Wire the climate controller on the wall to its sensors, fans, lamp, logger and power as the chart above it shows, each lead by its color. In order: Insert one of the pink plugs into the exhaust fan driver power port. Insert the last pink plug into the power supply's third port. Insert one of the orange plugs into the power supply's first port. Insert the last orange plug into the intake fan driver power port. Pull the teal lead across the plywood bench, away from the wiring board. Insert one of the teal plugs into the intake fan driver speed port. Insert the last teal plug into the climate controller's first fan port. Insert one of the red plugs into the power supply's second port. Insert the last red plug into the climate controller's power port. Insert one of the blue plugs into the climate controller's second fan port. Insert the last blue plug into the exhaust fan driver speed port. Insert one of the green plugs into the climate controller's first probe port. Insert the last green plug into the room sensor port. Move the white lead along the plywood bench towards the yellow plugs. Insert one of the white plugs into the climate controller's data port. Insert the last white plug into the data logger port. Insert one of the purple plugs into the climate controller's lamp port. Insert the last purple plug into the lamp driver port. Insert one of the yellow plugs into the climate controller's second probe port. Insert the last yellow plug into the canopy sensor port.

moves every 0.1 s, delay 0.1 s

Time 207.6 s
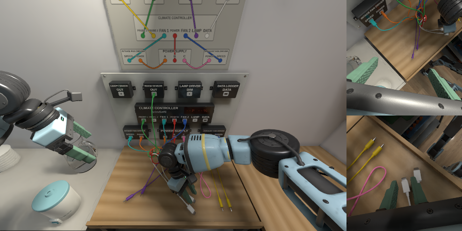C534 R519637305544584468442500419029e564561303 L433570316530593521558500419110e367563265 E500534

R498514501
R499509501
hold
hold
hold
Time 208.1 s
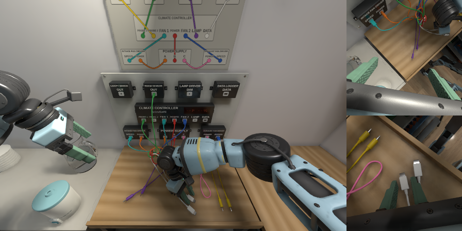C534 R518642307544584468442500419029e561564303 L433570316530593521558500419110e367563265 E500534

R500502500
R500501500501500501471
hold
hold
hold
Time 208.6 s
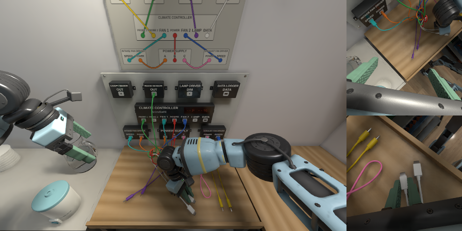C534 R518642306544584469442500419015e561564303 L433570316530593521558500419110e367563265 E500534

R501499500
R505493497
R509485494
R510481493
R509483494
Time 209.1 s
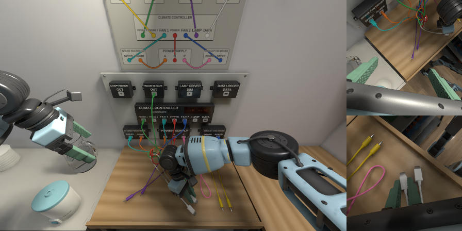C534 R520638305543585469442500419015e565562303 L433570316530593521558500419110e367563265 E500534

R505490496
hold
hold
hold
R505492497
R510481492e513485500
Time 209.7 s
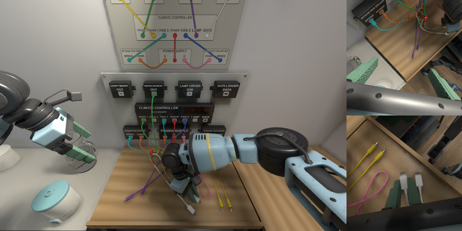C534 R522634303544584469442500419015e568559303 L433570316530593521558500419110e367563265 E500534

R517468488500502500500e523477499
R521460484499505500500e530475497
R518462484499515500500e532480495
R511469486499525500500e531486493
R505479489499530499500e527493493
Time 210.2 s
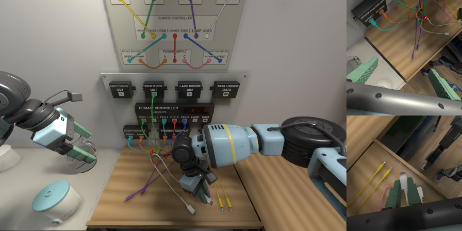C534 R530618297540585465434500425015e581549302 L433570316530593521558500419110e367563265 E500534

R500485493499531500500e523496493
R499488494499531500500e523497492
R498488495500531500500e525496490
R498489495500531500500e525496489
R498488496500531500500e527496487
